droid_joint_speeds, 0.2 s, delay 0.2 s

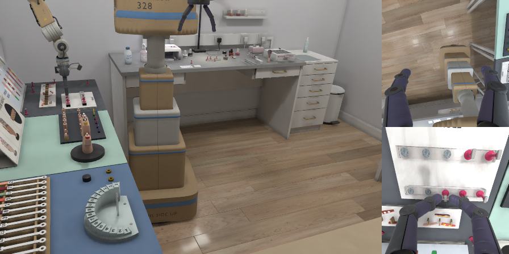R joints 34 85 -95 115 -32 -26 96, 133 -464 819, 0 0 -100, 98 18 0, 12, tips 0 -14 146, 0 14 146. L joints 125 12 -104 91 -83 34 -103, 386 136 1187, 0 0 -100, 0 -100 0, 126, tips 0 75 146, 0 -74 147. Torso joints 613. Base. Camera 1802 -174 1412, -88 19 -43, 19 98 5

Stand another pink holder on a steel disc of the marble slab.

[-0.02, 0.40, 0.02, 0.20, 0.03, 0.14, -0.34, 0.89, 0.000, 0.000, 0.000, 0.000, 0.000, 0.000, 0.00, 0.00, 0.00, 0.01, 0.00, 0.00, 0.01, 0.00, 0.000, 0.000, 0.000, 0.000, 0.000, 0.000, 0.000, 0.000, 0.000, 0.00]
